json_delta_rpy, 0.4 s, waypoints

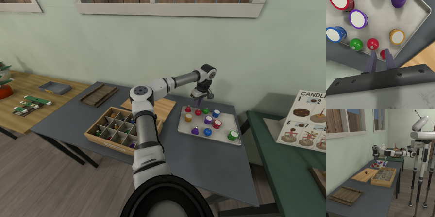R 792 -174 105, 0 2 -100, -52 86 2, 23. Base. Camera 252 6 582, 71 6 -70, 8 -100 0

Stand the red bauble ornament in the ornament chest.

{"arm": {"position": {"x": 7.3, "y": -20.1, "z": -19.0}, "rotation": {"roll": -0.2, "pitch": -0.3, "yaw": 0.0}}, "base": {"forward": 0.0, "left": -0.1, "turn_left": 0.0}}
